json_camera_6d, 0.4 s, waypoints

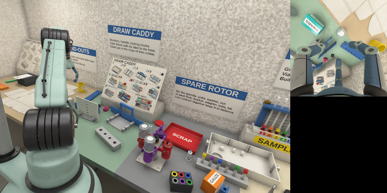R -511 -106 1077, -8 89 45, 16 -44 88, 60, tips 0 -38 147, 33 19 147, -33 19 147. Base. Camera 1474, 8 -89 -44
{"arm": {"position": [-0.511, -0.106, 1.077], "rotation": [-0.983, -0.143, 0.113, 0.165, -0.436, 0.885], "gripper": 0.060, "thumb": [0.000, -0.038, 0.147], "index": [0.033, 0.019, 0.147], "middle": [-0.033, 0.019, 0.147]}, "base": [0.000, 0.000, 0.000]}

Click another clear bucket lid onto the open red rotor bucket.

{"arm": {"position": [-0.536, -0.005, 1.142], "rotation": [-0.983, -0.143, 0.113, 0.165, -0.434, 0.886], "gripper": 0.060, "thumb": [0.000, -0.038, 0.147], "index": [0.033, 0.019, 0.147], "middle": [-0.033, 0.019, 0.147]}, "base": [0.000, 0.000, 0.000]}
